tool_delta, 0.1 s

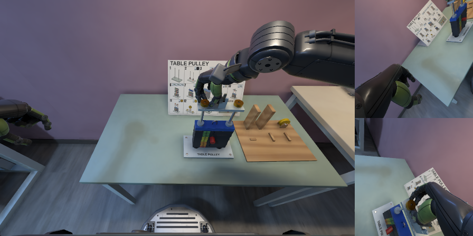R 94 291 328, 0 100 0, -56 0 83, 17, tips 8 30 123, 24 66 125, 6 60 122, -11 43 56, -22 42 51. L -395 308 213, 1 100 0, -43 1 -90, 23, tips 15 -20 125, 15 -74 125, 6 -43 74, -10 -40 66, -21 -39 60. Base. Head 0 49. Camera 585, 0 75 66, 100 0 0

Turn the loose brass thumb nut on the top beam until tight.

R503500499500500500513t504491500i500509500m500510501r500499502l500499501 L500500500500500500499t500500500i500499500m500500500r500500499l500500500 B500500500
